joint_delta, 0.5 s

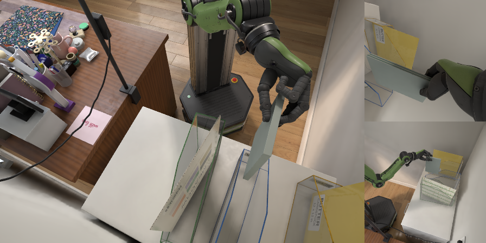R joints 18 6 110 -50 -74, 650 -243 430, 72 -64 -27, 66 75 1, 7, tips 16 36 124, 24 57 125, 7 58 125, -10 42 56. Torso joints 915. Camera 777 -441 794, -45 9 -89, 35 93 -8

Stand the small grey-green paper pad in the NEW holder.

R472486355683498493t504530486i496484493m499487494r500500500
